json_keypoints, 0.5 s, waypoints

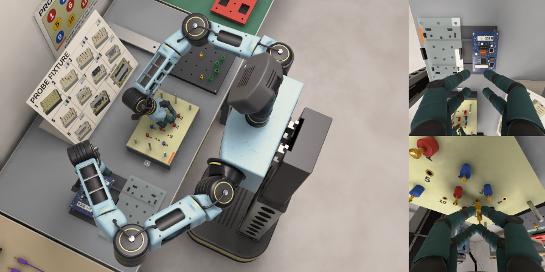R 358 -33 78, -39 -32 -87, 63 -77 0, 5, tips 18 -8 130, 19 13 131, -19 4 130, -19 -5 130. L 461 300 179, 0 0 -100, 100 -2 0, 22, tips 19 19 131, 19 -19 131, -19 -19 131, -19 19 131. Base. Camera 11 568 1672, 12 -34 -93, -91 -42 4
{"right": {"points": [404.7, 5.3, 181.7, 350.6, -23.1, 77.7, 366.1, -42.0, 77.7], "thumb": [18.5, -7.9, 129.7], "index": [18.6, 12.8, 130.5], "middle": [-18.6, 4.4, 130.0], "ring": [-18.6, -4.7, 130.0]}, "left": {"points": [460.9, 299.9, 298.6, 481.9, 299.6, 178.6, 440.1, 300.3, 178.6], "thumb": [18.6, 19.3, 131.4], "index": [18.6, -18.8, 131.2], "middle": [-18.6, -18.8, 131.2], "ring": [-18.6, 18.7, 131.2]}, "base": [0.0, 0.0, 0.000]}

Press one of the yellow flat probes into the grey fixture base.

{"right": {"points": [403.7, 7.0, 166.9, 350.9, -23.1, 62.9, 363.6, -38.5, 62.9], "thumb": [18.6, 18.3, 113.6], "index": [18.6, -30.0, 95.7], "middle": [-18.6, -33.1, 96.4], "ring": [-18.6, 32.6, 96.5]}, "left": {"points": [461.2, 299.6, 298.5, 482.2, 299.4, 178.6, 440.3, 300.1, 178.5], "thumb": [18.6, 19.3, 131.6], "index": [18.6, -19.1, 131.3], "middle": [-18.6, -19.1, 131.3], "ring": [-18.6, 19.1, 131.3]}, "base": [0.0, 0.2, 0.000]}
